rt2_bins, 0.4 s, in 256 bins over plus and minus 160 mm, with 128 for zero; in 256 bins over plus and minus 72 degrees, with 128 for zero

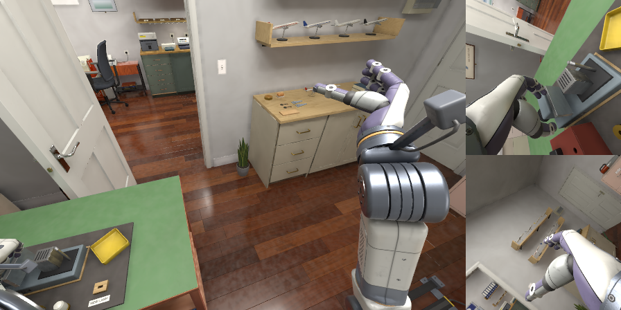R 540 -68 665, 73 66 17, 63 -75 20, 96, tips 15 -12 123, 21 106 124, 4 106 125, -13 107 122, -28 104 102. L 150 722 173, -25 39 -89, -83 -55 0, 60, tips 15 -9 124, 23 -84 125, 6 -84 126, -10 -41 65, -21 -39 59. Base. Camera 132 25 778, 74 23 -63, 30 -96 0

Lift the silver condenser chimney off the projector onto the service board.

0 128 128 128 128 128 128 0 128 128 128 128 128 128 128 128 128 128 128 128 128 128 128 170 115 109 130 129 127 96 128 128 128 128 128 128 128 128 128 128 129 128 128 128 128 128 128 128
